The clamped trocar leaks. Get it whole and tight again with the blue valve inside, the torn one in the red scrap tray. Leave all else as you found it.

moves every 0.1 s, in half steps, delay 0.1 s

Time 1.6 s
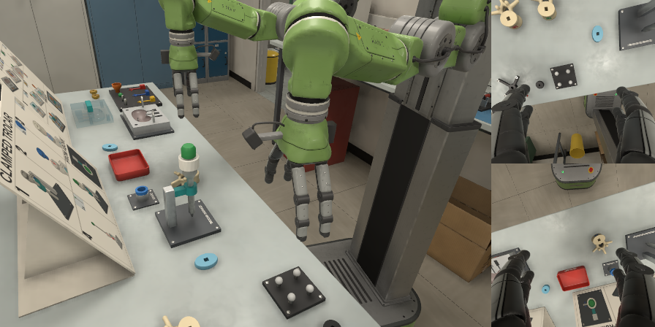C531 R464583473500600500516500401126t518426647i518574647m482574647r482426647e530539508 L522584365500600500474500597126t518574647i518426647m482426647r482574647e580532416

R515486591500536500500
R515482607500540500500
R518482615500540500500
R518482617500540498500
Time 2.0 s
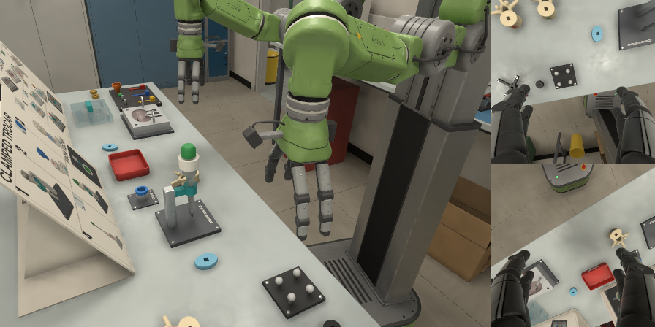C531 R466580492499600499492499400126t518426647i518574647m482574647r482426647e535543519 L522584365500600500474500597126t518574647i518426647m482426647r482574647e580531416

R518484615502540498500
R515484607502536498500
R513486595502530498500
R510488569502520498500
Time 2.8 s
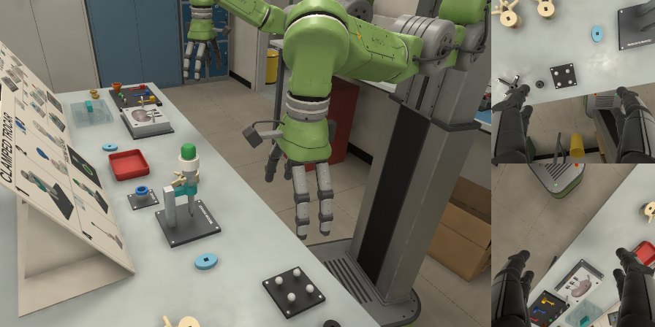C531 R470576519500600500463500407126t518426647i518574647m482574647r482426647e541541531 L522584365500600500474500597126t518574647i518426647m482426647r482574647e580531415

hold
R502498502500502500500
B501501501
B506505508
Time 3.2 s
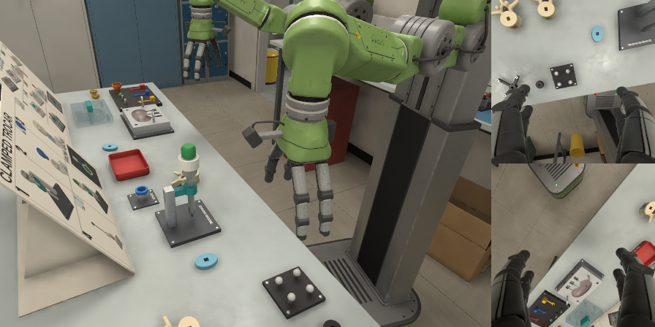C531 R470576519500600500463500407126t518426647i518574647m482574647r482426647e541541531 L522584365500600500474500597126t518574647i518426647m482426647r482574647e580531415

B517512520
B529521534
B538529545
B542534552
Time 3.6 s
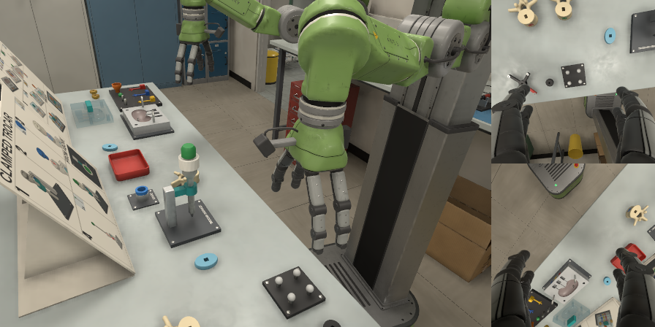C531 R461576498500600499470499404126t518426647i518574647m482574647r482426647e530541514 L527583349500600499466501594126t518574647i518426647m482426647r482574647e579532402

B543535554
B539532549
R511494509 B532526540
B522517527
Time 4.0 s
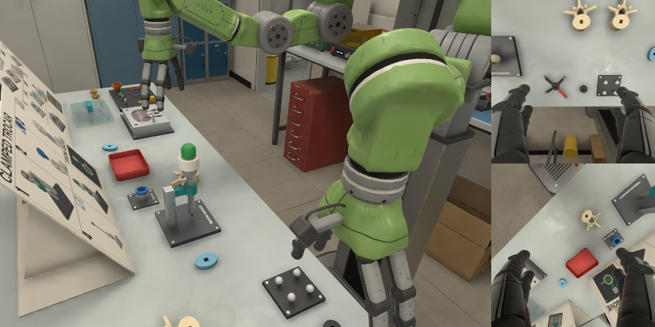C531 R450577455501600501484501401126t518426647i518574647m482574647r482426647e517541485 L535585317501600501453499588126t518574647i518426647m482426647r482574647e582531381

B510507513
hold
hold
hold
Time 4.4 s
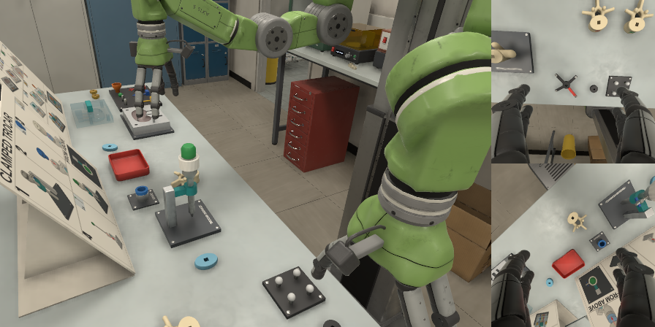C531 R450576452500600499486499401126t518426647i518574647m482574647r482426647e516541481 L538583316500600500451500587126t518574647i518426647m482426647r482574647e582531378

hold
hold
hold
hold
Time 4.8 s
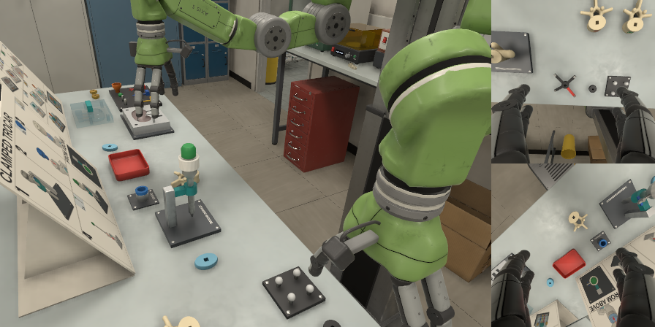C531 R449576451500600500486500401126t518426647i518574647m482574647r482426647e515541480 L537584314500600500451500587126t518574647i518426647m482426647r482574647e582531378

hold
hold
hold
R500500502500510500500t500505500i500495500m500495500r500505500 L490496517500506500500t500494500i500506500m500506500r500494500
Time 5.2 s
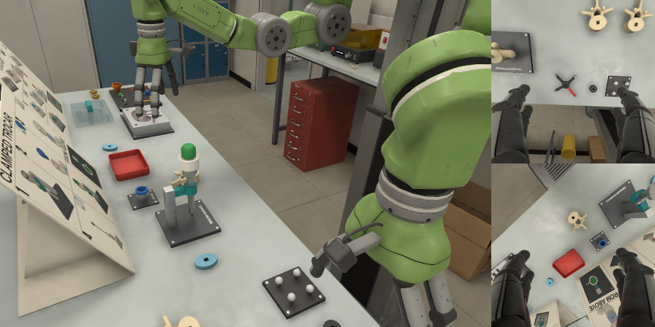C531 R450576451500600500486500401126t518426647i518574647m482574647r482426647e516541480 L538583315500600500451500587126t518574647i518426647m482426647r482574647e582531378

R500500498500522500500t500511500i500489500m500489500r500511500 L476494533500514500500t500489500i500511500m500511500r500489500
R500498498500530500500t500511500i500489500m500489500r500511500 L460488555500520500500t500489500i500512500m500512500r500488500
R500498502500536500500t500509499i500489499m500489499r500511499 L448482575500522500500t500491500i500511500m500511500r500489500e488506532
R500498504500538500500t500507500i500489500m500489500r500511500e500492500 L440478590500524500500t500494500i500511500m500511500r500489500e484512534
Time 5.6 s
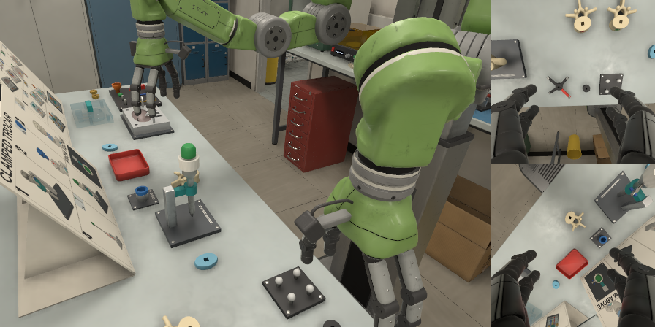C531 R449576451500600500467500405106t518439647i518561647m482561647r482439647e515541480 L530582325500600500462500593106t518561647i518439647m482439647r482561647e580532383

R502498504500538500500t500505500i500489500m500489500r500511500 L435478596500524500500t500495500i500511500m500511500r500489500e480510533
R502496502500538500500t500506500i500488500m500488500r500512500e500492500 L435478596502524500500t500495500i500511500m500511500r500489500e477502531
R502500502500538500500t500507500i500489500m500489500r500511500 L435480596502524500500t500493500i500511500m500511500r500489500e475496529
R500500500500538500500t500508500i500489500m500489500r500511500e500494500 L433480595502524500500t500492500i500511500m500511500r500489500e471498526
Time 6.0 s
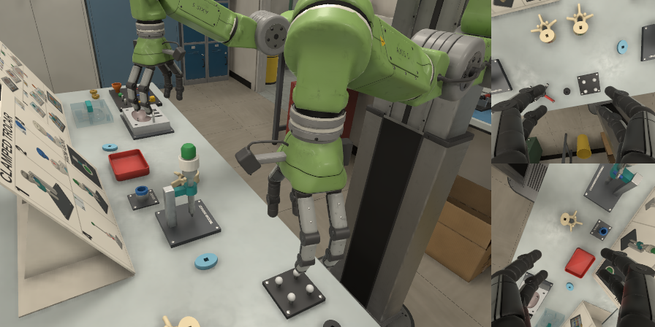C531 R449576451501600500443500418084t518447647i518547647m482547647r482453647e515540480 L517577344500600499479501598085t518554647i518453647m482453647r482547647e577533390

R500500500500538500500t500508500i500488500m500488500r500512500 L433482595502524500500t500491500i500512500m500512500r500489500e467496526
R500498502500538500500t500509500i500488500m500488500r500512500e498496500 L433480595502524502500t500491500i500512500m500512500r500488500e467492524
R502498502500538502500t500509500i500495500m500495500r500505500e498498500 L433480597502524502500t500491500i500512500m500512500r500488500
R502498502500538500500t500509500i500496500m500496500r500504500e502494500 L435480596500524500500t500492500i500505500m500505500r500494500e477492513
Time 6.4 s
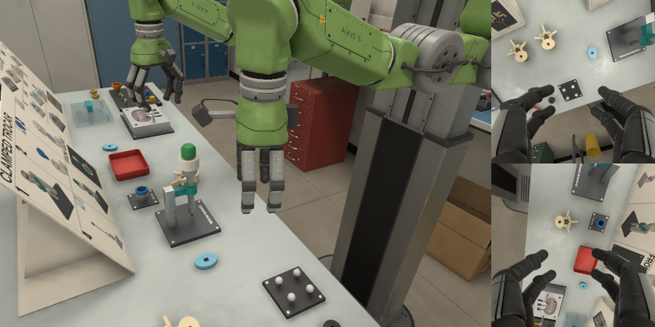C531 R449576451500600500423500437061t518458647i518534647m482534647r482466647e516539480 L502574363500600500496500600060t518542647i518467647m482467647r482533647e570531396

R502498502500536500500t500510500 L435482596500524500500t500490500i500506500m500506500r500494500
R502498502498538500500t500506499i500487498m500487498r500513498 L433486597502522502500t500488500
R502498500500538500500t500501500i500499500m500499500r500501500 L433490597502522502500t500497499i500507499m500507499r500493499
R502500500500538500500t500503499i500497499m500497499r500503499 L433494597500524502500t500489497i500519494m500519494r500481494
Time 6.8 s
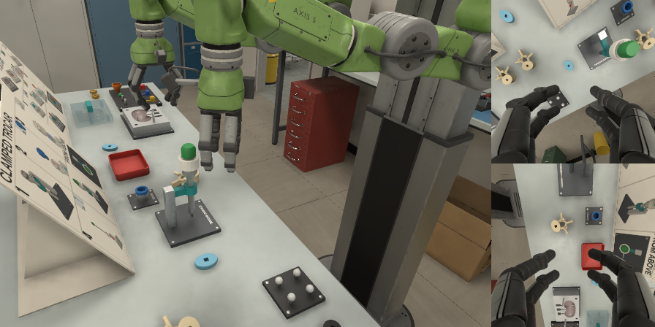C531 R449576451501600500409500460045t518466646i518527646m482527646r482473646e515540480 L488571383500600500512500599042t518531647i518473647m482473647r482527647e561528402

R502498500500536500500t500502501i500505501m500505501r500495501 L435498594500524502500t500498500i500501500m500501500r500498500
R502498500500532502500t500502500 L442502585502524502500t500491499i500507498m500507498r500493498
R502498500500528500500 L452506570502524502500t500501501i500491502m500491502r500510502
R504498500500518500500i500501500m500501500r500499500 L467510548500522502500
